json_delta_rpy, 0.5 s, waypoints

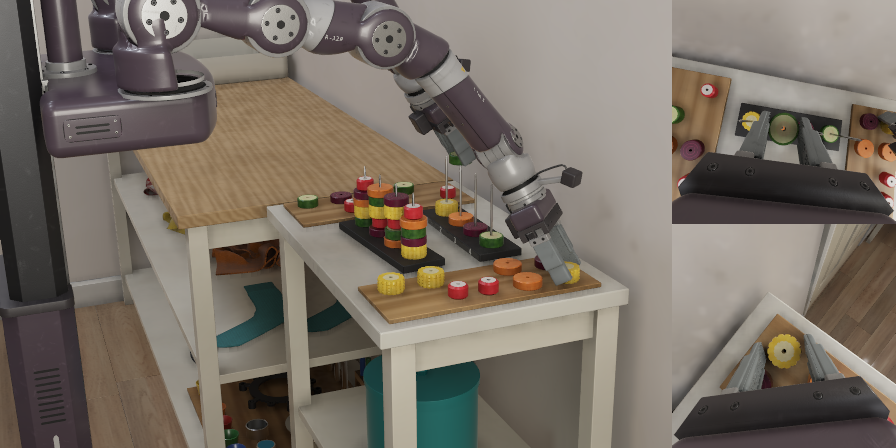R 659 -264 26, 38 -33 -86, -67 -74 -1, 55. L 612 30 149, 50 1 -86, 1 -100 0, 40. Base. Camera -131 -1592 638, 28 90 -33, 95 -31 -4

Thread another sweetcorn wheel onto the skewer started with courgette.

{"right": {"position": {"x": 0.0, "y": 0.1, "z": -0.3}, "rotation": {"roll": 0.1, "pitch": 0.2, "yaw": -0.1}, "grip": 0.50}, "left": {"position": {"x": 0.3, "y": -0.2, "z": -39.6}, "rotation": {"roll": -0.1, "pitch": -0.2, "yaw": 0.0}, "grip": 0.40}, "base": {"forward": 0.0, "left": 0.1, "turn_left": 0.0}}
